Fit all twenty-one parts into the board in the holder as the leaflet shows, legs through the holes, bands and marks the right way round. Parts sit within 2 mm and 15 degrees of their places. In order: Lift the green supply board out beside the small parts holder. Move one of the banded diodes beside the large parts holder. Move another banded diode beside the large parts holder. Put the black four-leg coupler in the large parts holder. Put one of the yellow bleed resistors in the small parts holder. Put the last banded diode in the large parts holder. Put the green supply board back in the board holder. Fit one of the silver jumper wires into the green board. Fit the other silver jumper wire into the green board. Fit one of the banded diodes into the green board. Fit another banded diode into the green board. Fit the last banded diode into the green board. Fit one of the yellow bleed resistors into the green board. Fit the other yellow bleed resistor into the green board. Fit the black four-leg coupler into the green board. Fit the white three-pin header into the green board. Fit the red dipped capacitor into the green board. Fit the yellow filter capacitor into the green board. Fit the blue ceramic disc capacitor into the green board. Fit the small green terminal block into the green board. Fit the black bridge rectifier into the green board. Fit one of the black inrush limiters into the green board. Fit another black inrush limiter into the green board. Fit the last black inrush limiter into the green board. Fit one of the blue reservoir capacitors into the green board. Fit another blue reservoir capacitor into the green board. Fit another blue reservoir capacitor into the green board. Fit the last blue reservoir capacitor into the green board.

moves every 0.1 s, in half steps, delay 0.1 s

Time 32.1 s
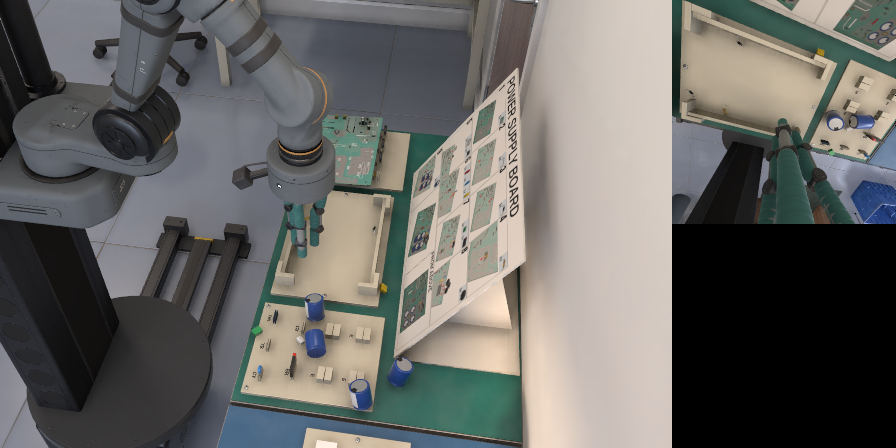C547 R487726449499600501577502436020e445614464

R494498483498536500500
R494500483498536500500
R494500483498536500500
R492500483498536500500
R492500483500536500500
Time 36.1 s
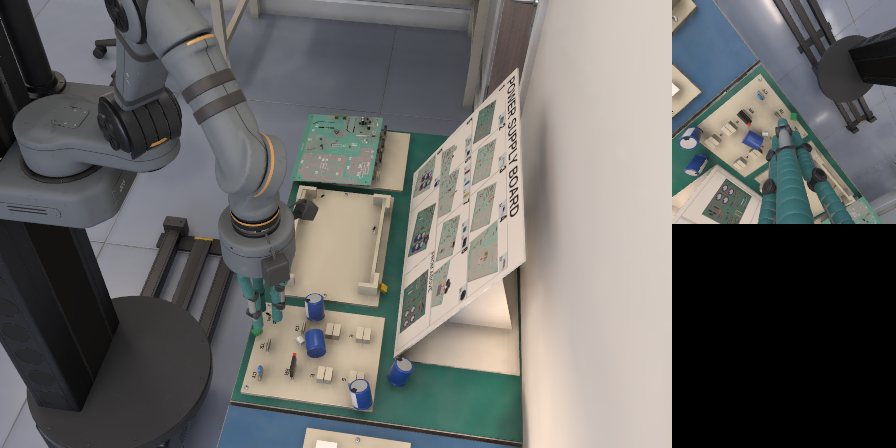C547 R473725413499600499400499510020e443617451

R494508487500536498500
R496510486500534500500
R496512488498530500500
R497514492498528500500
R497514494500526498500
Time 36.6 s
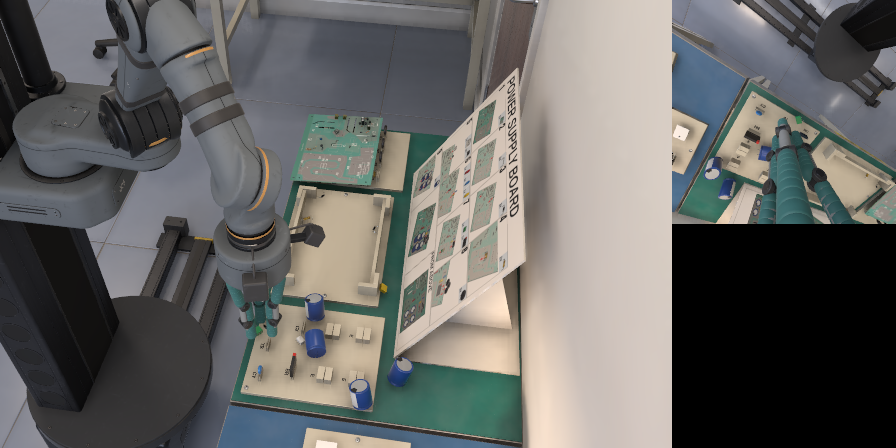C547 R472728409499600498409500542020e444619448

R497514496500522498500
R497514496500518500500
R500516498500514500500
R500516500498510500500
R500516500
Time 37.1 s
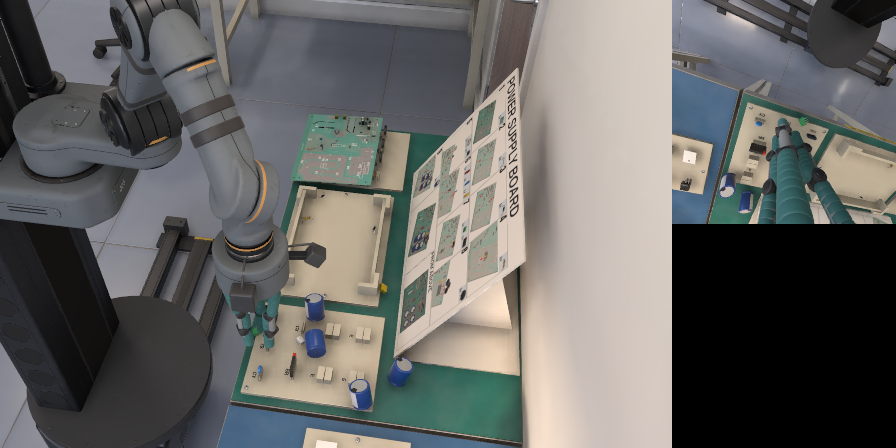C547 R472732408499600498419500559020e445620446

R500514500
R500508500
hold
R500500500
hold
hold
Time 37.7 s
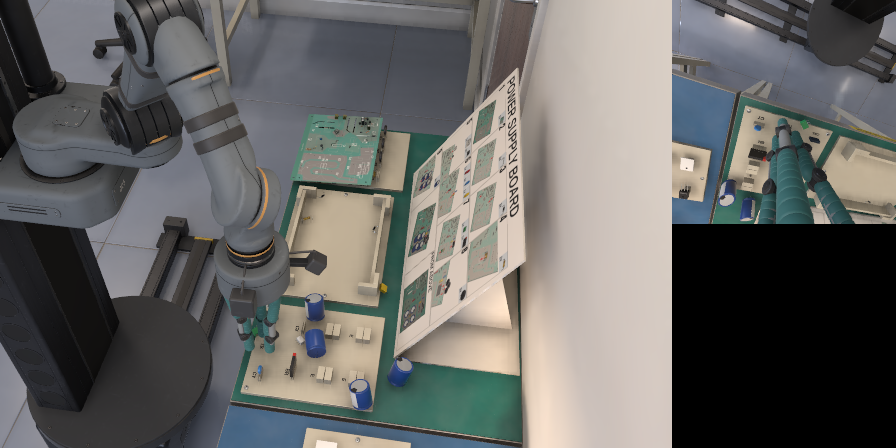C547 R472735408499600498420501560020e446621446

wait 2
R502500500502500498500
R502500502
R502504500
R502508502
R500508500
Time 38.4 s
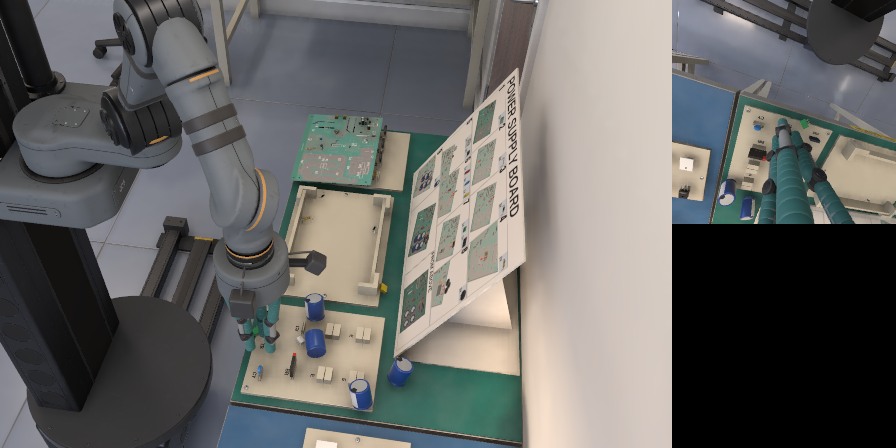C547 R472735408500600498420501560020e446622445

R500506500
R500504500
hold
hold
hold
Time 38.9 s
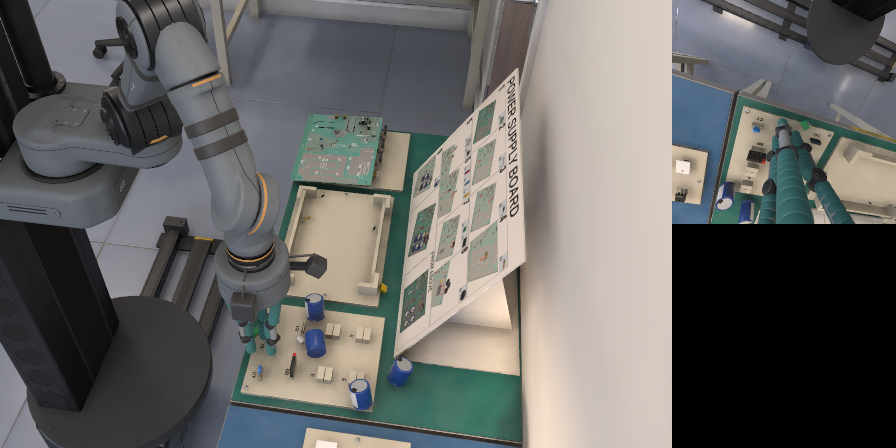C547 R472737408500600498420501560020e447622444

hold
hold
hold
R500502500500500502500
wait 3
R500500500500500500505
hold
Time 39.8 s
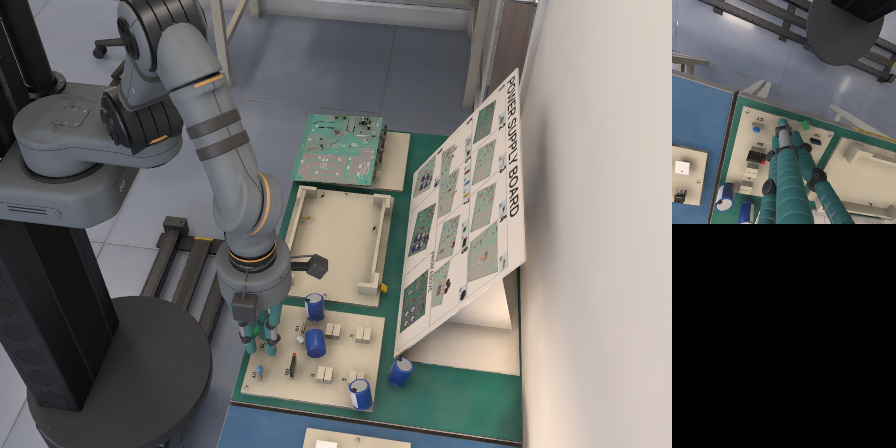C547 R472737408499600498420500560020e447622444

hold
hold
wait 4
R498498500
R498496500
R500492500
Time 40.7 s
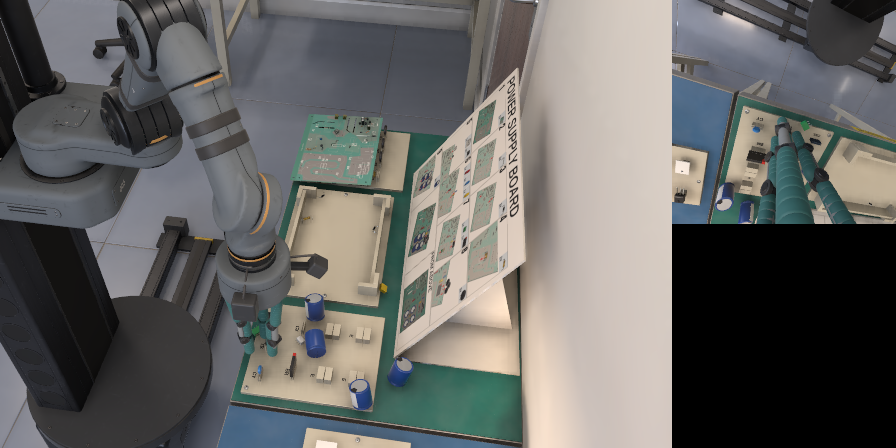C547 R472737408499600498420500560025e447622444

R500488500
R500482500500498500500
R502474502500494500500
R505468507502488500500
R510468515502482500475
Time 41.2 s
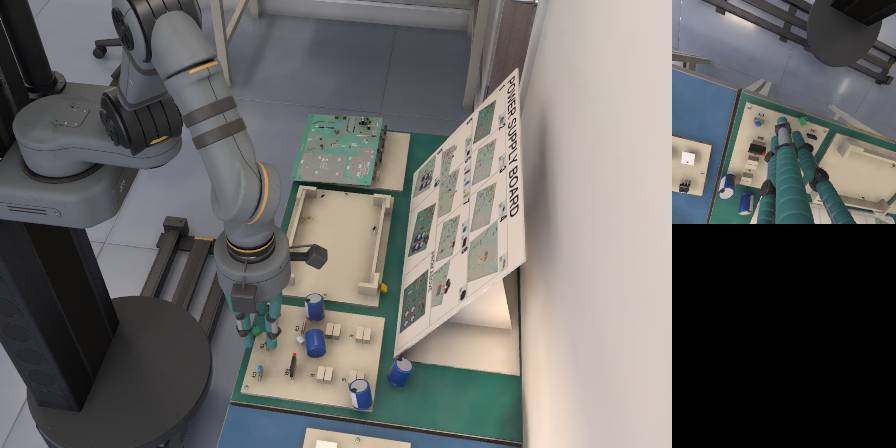C547 R472731409499600498418500558025e446620446

R518474526500474500500
R527482537500470500500
R535490550500466502500
R538498555500464502500
R540500557502464500500
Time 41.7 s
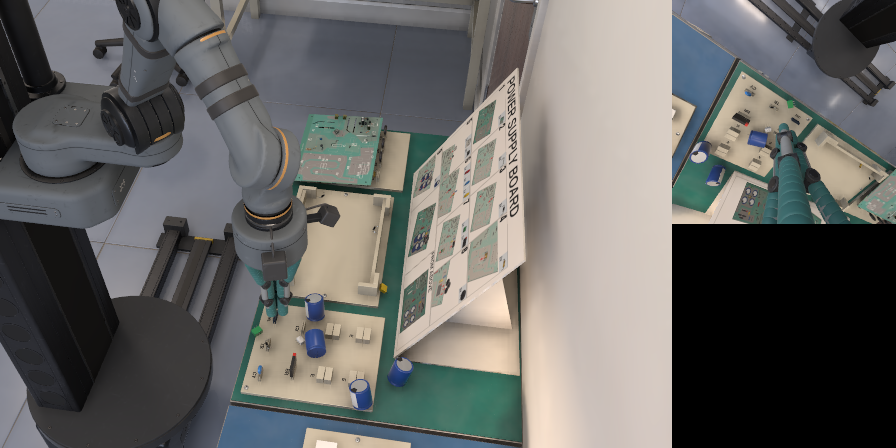C547 R479726419499600498406500533002e446618454

R542500559502464500500
R543500563500462500500
R543500565500464500500
R545498564502464500500
R545500564502464500500
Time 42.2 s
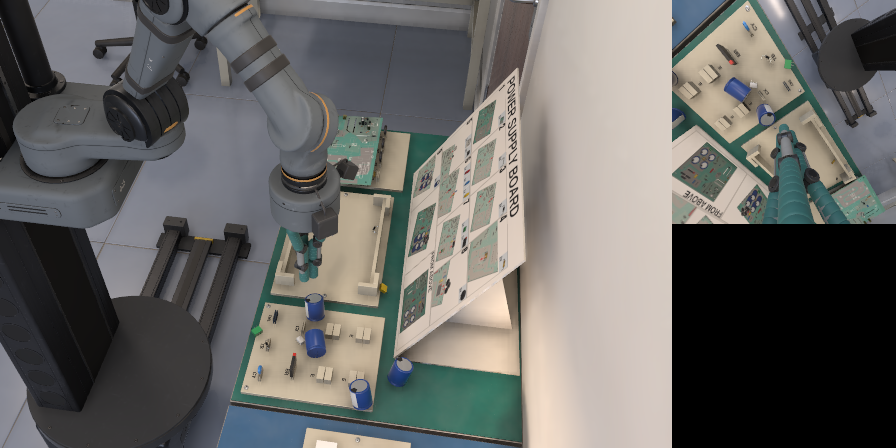C547 R490726436499600498400499499002e450617463

R545500564500464500500
R545500564500464500500
R545500562502464500500
R545500562502464500500
R545500560502464498500
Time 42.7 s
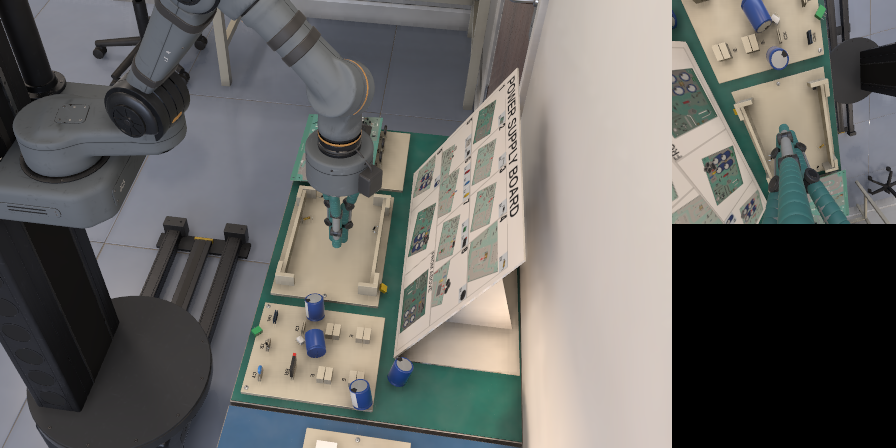C547 R502726454499600499407498464002e456619472

R543500561502464498500
R538500553500466500500
R533502546500468500500
R528506539502472500500
R522510531502476500500
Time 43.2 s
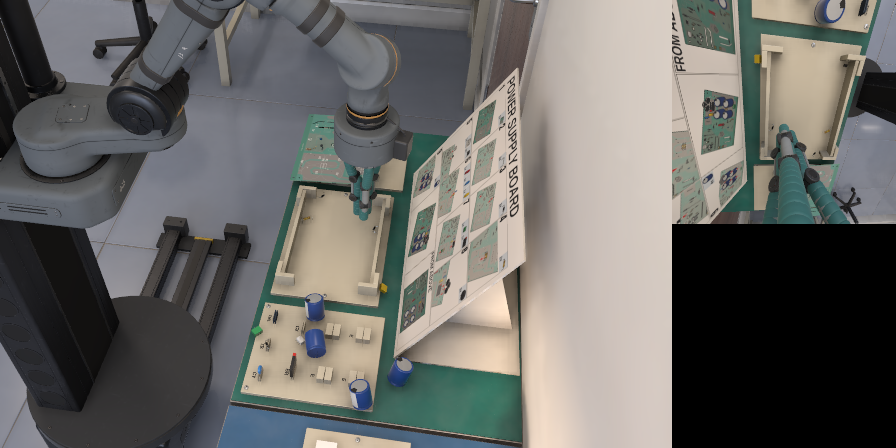C547 R512726469499600499423499436002e462621479

R517516524500478498500
R513520518500480498500
R508524511500486500500
R505526505502490500500
R502522502
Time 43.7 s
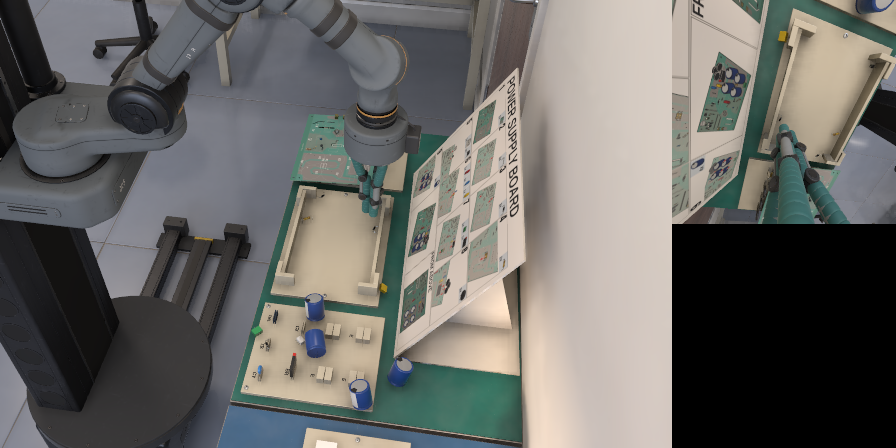C547 R516732474499600499436499423002e467624482

R500516498
R498508498
hold
R500500500
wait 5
R502500502500498500500
